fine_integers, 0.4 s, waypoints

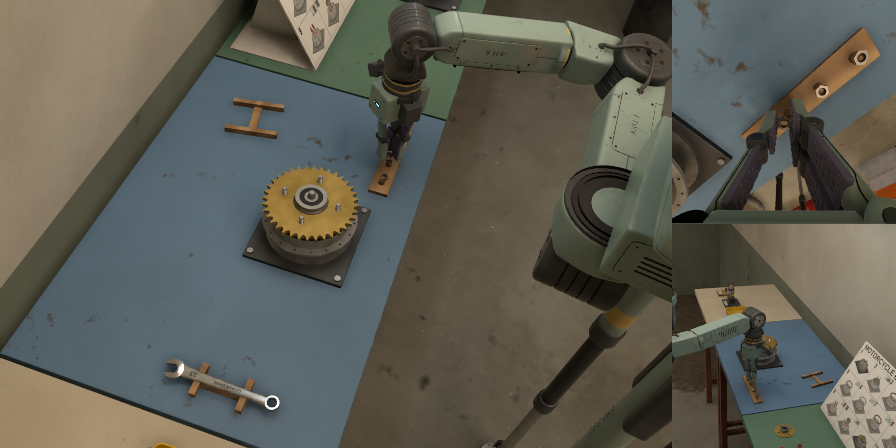R 581 -202 51, 0 0 -100, -56 -83 0, 12. Base. Camera 337 621 903, 23 -57 -79, -89 -46 8
58085,-20249,5092,30044,-9158,64,1187,0,0,0

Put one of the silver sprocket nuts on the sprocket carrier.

61830,-10003,12429,30040,-9141,43,617,7,6,2
